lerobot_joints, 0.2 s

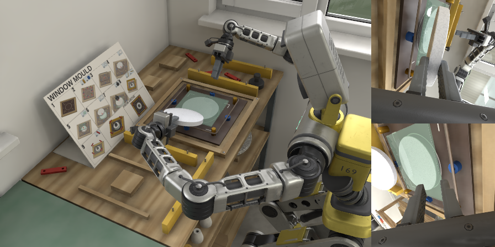R joints 86 52 -68 69 -57 92 21, 520 -252 890, 0 70 -72, 0 -72 -70, 24. L joints 92 48 -92 80 -24 60 14, 518 101 902, 0 -93 -38, 1 -38 93, 16. Torso joints 219. Base. Camera -17 1005 1773, 37 -67 -64, -89 -46 -2
{"right_j1.pos": 85.5, "right_j2.pos": 52.4, "right_j3.pos": -68.2, "right_j4.pos": 68.7, "right_j5.pos": -57.1, "right_j6.pos": 91.8, "right_j7.pos": 21.1, "right_grip.pos": 21, "left_j1.pos": 92.3, "left_j2.pos": 48.1, "left_j3.pos": -91.9, "left_j4.pos": 80.4, "left_j5.pos": -24.3, "left_j6.pos": 60.2, "left_j7.pos": 13.9, "left_grip.pos": 15, "t1.pos": 218.8, "forward.pos": 0.0, "left.pos": 0.0, "turn_left.pos": 0.0}

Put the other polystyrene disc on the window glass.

{"right_j1.pos": 85.5, "right_j2.pos": 52.4, "right_j3.pos": -68.2, "right_j4.pos": 68.7, "right_j5.pos": -57.1, "right_j6.pos": 91.7, "right_j7.pos": 21.1, "right_grip.pos": 21, "left_j1.pos": 92.7, "left_j2.pos": 43.7, "left_j3.pos": -91.6, "left_j4.pos": 81.8, "left_j5.pos": -25.1, "left_j6.pos": 55.1, "left_j7.pos": 17.2, "left_grip.pos": 12, "t1.pos": 218.8, "forward.pos": 0.0, "left.pos": 0.0, "turn_left.pos": 0.0}
